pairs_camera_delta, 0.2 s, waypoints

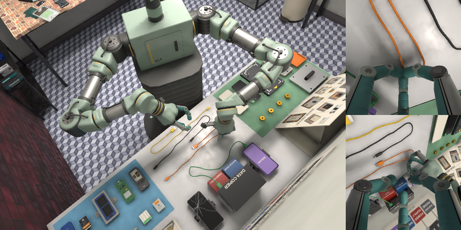R 58 36 1016, 73 38 57, 68 -29 -68, 32, tips 0 -24 147, 21 12 146, -21 12 146. L 236 91 1127, 11 50 86, -59 -66 46, 0, tips 0 7 133, 7 -4 134, -7 -4 134. Base. Camera 1873, -12 -47 -87

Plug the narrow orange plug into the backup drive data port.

R: position x=+0 y=+0 z=+0 grip=+1 thumb thumb_x=+0 thumb_y=+0 thumb_z=+0 index index_x=+0 index_y=+0 index_z=+0 middle middle_x=-1 middle_y=+1 middle_z=+0 | L: position x=-5 y=-17 z=-31 rotation rx=-2.7 ry=-1.1 rz=+1.6 thumb thumb_x=+0 thumb_y=-11 thumb_z=-9 index index_x=-15 index_y=+9 index_z=-13 middle middle_x=+15 middle_y=+9 middle_z=-13 | base forward=+0 left=+0 turn_left=+0.0
